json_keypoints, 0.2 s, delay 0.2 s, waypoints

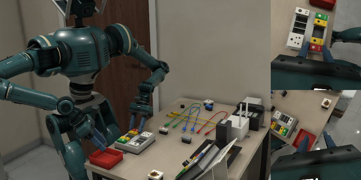R 402 -205 127, 37 44 -82, 76 -65 -1, 50. L 289 79 49, 11 -54 -83, -98 -19 -1, 43. Base. Camera 1262 -824 691, -69 65 -32, 70 71 -6
{"right": {"points": [358.5, -258.4, 225.6, 375.7, -182.6, 127.7, 429.1, -227.8, 127.1]}, "left": {"points": [275.1, 144.3, 148.8, 257.7, 73.2, 48.5, 320.0, 85.5, 49.1]}, "base": [0.0, 0.0, 0.000]}

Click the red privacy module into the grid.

{"right": {"points": [358.4, -258.3, 225.5, 375.9, -183.0, 127.3, 429.3, -228.2, 127.1]}, "left": {"points": [276.3, 143.4, 150.6, 253.0, 71.9, 50.1, 325.0, 86.7, 49.7]}, "base": [-0.4, -0.1, 0.001]}
